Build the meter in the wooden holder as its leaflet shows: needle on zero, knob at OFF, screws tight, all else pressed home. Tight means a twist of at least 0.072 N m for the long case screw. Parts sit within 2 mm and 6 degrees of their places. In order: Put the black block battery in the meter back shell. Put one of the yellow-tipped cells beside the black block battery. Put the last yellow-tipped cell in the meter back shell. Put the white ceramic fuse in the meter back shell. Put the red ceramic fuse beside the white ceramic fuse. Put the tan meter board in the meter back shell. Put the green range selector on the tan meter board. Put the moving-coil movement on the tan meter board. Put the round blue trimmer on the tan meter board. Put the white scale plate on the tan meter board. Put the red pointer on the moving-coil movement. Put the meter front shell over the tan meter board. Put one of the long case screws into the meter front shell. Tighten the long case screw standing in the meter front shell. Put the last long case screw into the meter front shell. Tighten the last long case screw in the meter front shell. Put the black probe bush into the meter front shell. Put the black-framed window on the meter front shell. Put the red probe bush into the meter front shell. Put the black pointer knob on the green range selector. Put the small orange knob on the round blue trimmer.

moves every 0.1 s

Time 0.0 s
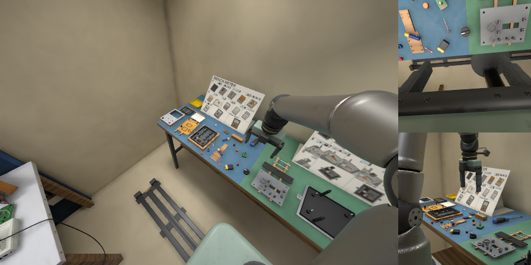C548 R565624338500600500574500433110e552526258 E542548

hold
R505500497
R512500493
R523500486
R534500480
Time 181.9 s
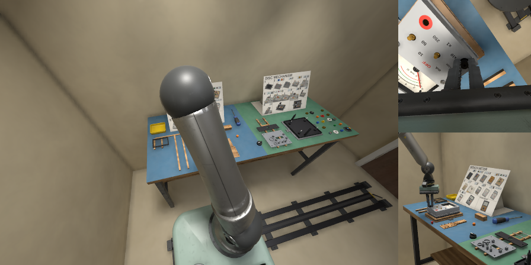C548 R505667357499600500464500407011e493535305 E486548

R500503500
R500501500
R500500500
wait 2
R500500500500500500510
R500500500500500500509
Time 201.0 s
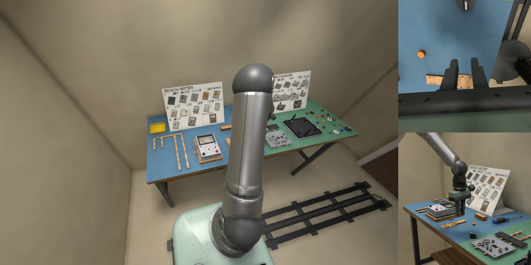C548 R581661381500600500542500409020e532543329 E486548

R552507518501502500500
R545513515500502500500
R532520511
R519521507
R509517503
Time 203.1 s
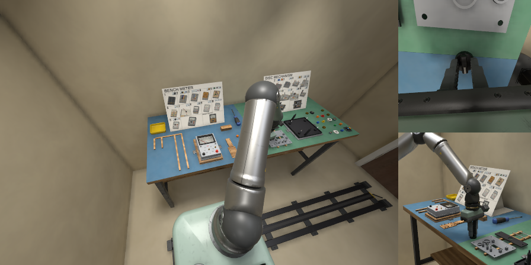C548 R600679387500600500539500408009e548561343 E486548

hold
hold
R500495500
R500486500
R498474499500501500500
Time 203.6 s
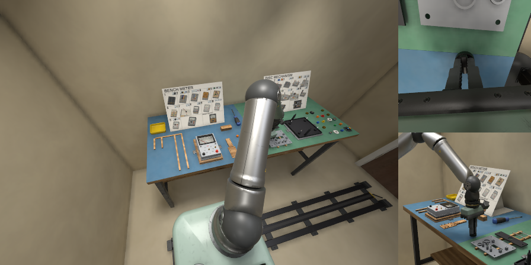C548 R600675387500600500539500408009e547560342 E486548

R495461498500503500500
R483459495500510500500
R464469490500521500500
R450482486499528500500
R445492484499531500500
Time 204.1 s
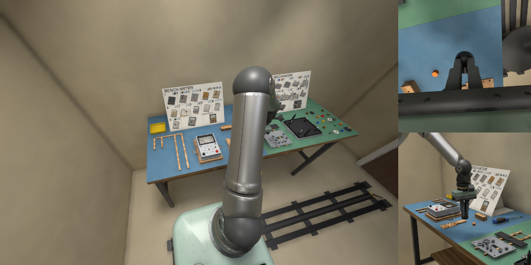C548 R583659382500600500506500400009e533546333 E486548

R444498484500533500500e456486484
R443499483500533500500e456489483
R443499483500532501500
R443499484500533501500
R444499484499533500500
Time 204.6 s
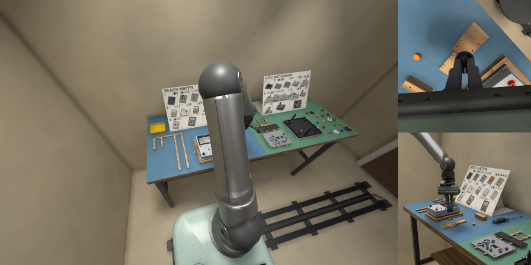C548 R554658373500600501450501413009e510539322 E486548

R443499483499532500500
R444499484500532500500
R446499484500531500500
R452499486500528500500
R460499488500524500500
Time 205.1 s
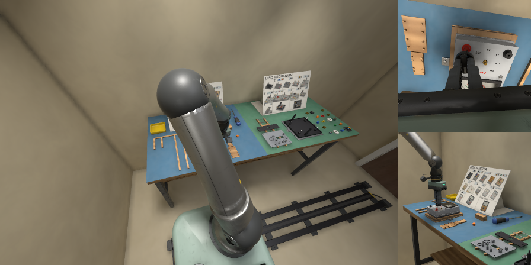C548 R524658364501600501410501456009e491537307 E486548

R469500491500519501500
R479500494499512501500
R488500497499507500500
R495500499500503500500
hold
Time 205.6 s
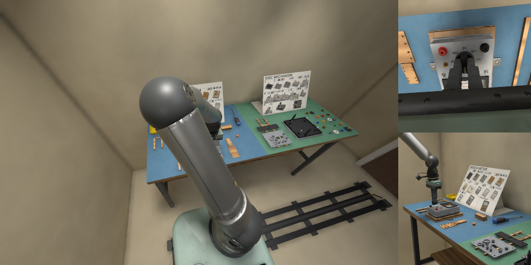C548 R514657361500600500403500476009e484538301 E486548

hold
hold
R499502503
R498505506500499500500
R498507507
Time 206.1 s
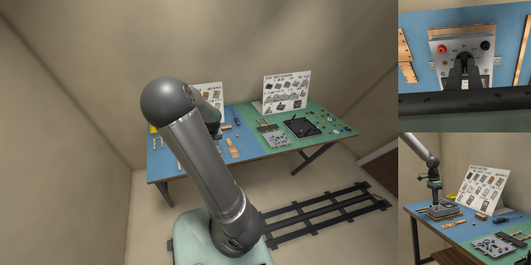C548 R513659363500600500403500475009e484539303 E486548

R499506506
R499505505
R499505503
R500505501
R500504500
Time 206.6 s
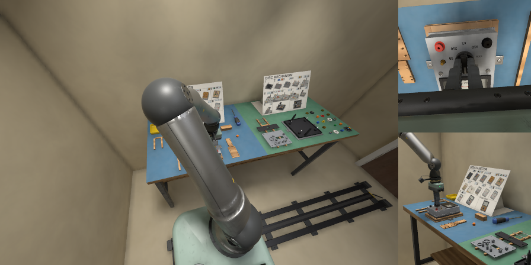C548 R513662365500600500403500475009e483541306 E486548

R500504500
R500503500
hold
hold
R500504500
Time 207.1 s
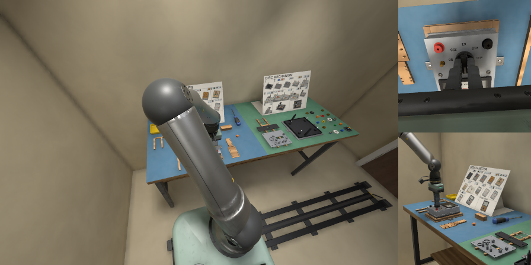C548 R513663365500600500403500475009e483542307 E486548

R500508500
R500508500
R500509500
hold
hold
R500504500
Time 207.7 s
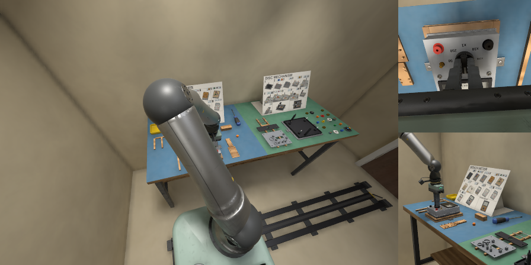C548 R513664365500600500403500475009e482542308 E486548

R500501500
R500500500
hold
hold
R500501500500500500510
R500501500500500500509
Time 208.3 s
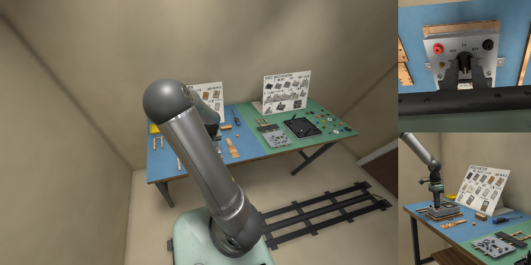C548 R513664365500600500403500475019e482542308 E486548

R500500500
hold
R500495500
R501486500500499500500
R509482506500494500500
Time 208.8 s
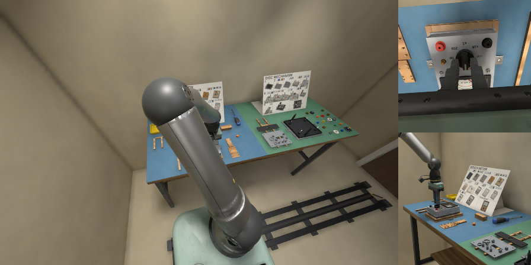C548 R514660365500600500404500473018e483541306 E486548

R523484517500487500500
R537490527500480500500e519503523
R544497531500475500500
R547502533500473500500
R548503534500473500500
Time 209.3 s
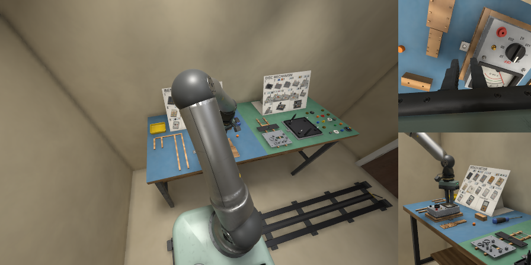C548 R536657381500600500424500435018e495542319 E486548

R549503534500473500500
R548503534500472500500
R547506534501473500500
R544511532501475500500
R536518525500480500500
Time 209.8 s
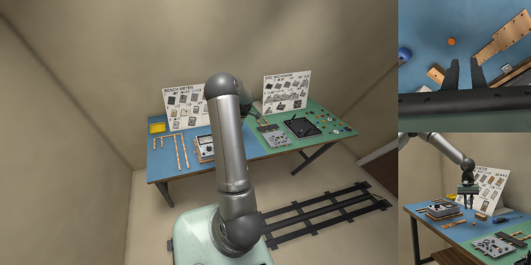C548 R561661399500600500464500407018e514552337 E486548

R523526516500487500500
R511526509501493500500
R503520504
R500512500
hold
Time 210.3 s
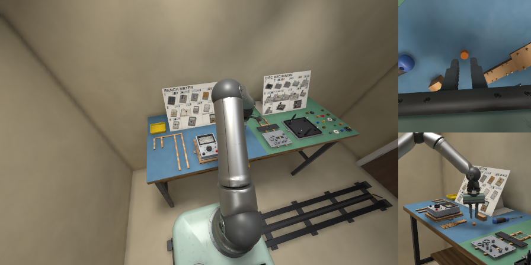C548 R566672402500600500473500404018e521560344 E486548

R500501500
hold
hold
R500506500500500500509
R500512500
R500515500
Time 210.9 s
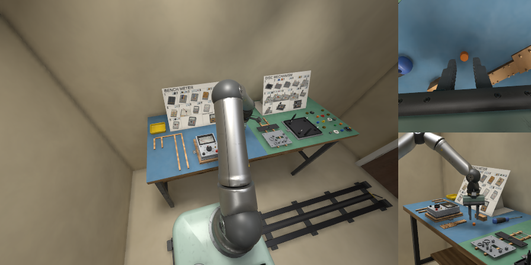C548 R566674402500600500473500404027e521562345 E486548

R500514500
R500512500
R500510500
R500508500
R500506500
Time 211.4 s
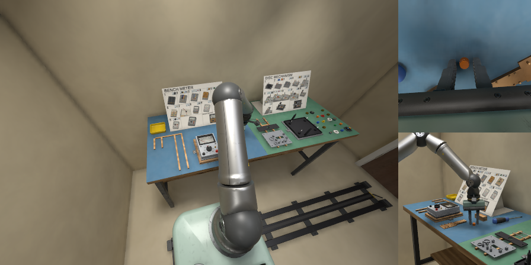C548 R566680402500600500473500404027e522565348 E486548

R500503500
hold
hold
R500500500500500500473
hold
hold
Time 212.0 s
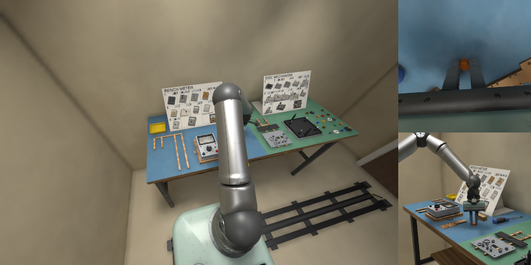C548 R566682402500600500473500404015e522566348 E486548

hold
R500494500
R500484500
R498471499500498500500
R494458496500494500500e490476482
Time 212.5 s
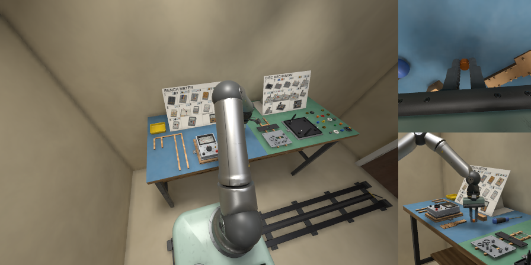C548 R565674402500600500474500403014e521561345 E486548

R483456487500485500500
R467467474500471500500
R456480466499461500500
R451489463499457500500
R450494463499456500500
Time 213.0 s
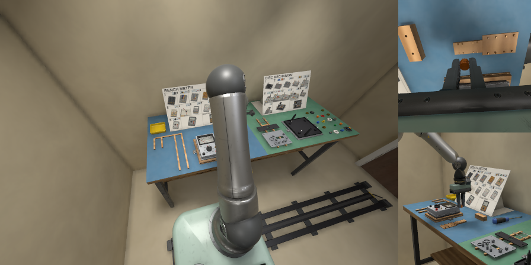C548 R547659388500600500531501405014e514542326 E486548

R451496463500456500500
R455497466500460500500
R462500471499467500500
R474505480499476500500
R486511490500487500500
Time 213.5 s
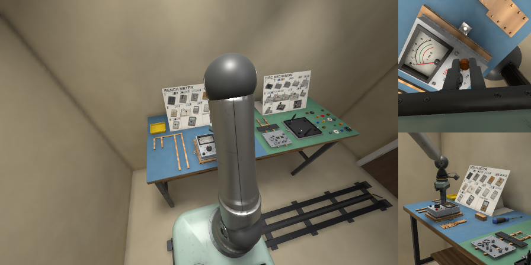C548 R525658371500600500584500446014e513533312 E486548

R495510496
R499505499
R500501500500500500500
hold
hold
R499502497
